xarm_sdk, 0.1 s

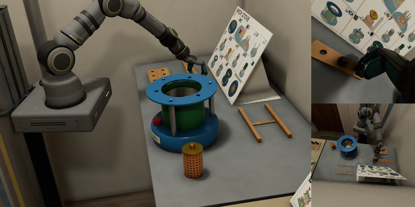R 506 337 41, 0 0 -100, 100 0 0, 17, tips 12 24 104, 20 52 106, 5 54 105. Base. Camera 616 -1187 734, -17 87 -46, 98 14 -10
arm.set_servo_cartesian([505.6, 337.1, 41.3, -179.8, -0.1, 90.0])
arm.set_gripper_position(177)
arm.move_thumb(12.4, 23.6, 104.3)
arm.move_index(20.2, 52.2, 106.1)
arm.move_middle(5.1, 53.9, 105.5)
base.move(0.0, 0.0, 0.0)

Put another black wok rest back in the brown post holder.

arm.set_servo_cartesian([505.4, 337.0, 33.6, -179.8, -0.1, 90.0])
arm.set_gripper_position(22)
arm.move_thumb(14.3, 37.2, 99.9)
arm.move_index(19.1, 43.9, 103.7)
arm.move_middle(5.0, 47.4, 103.1)
base.move(-0.2, 0.1, 0.0)
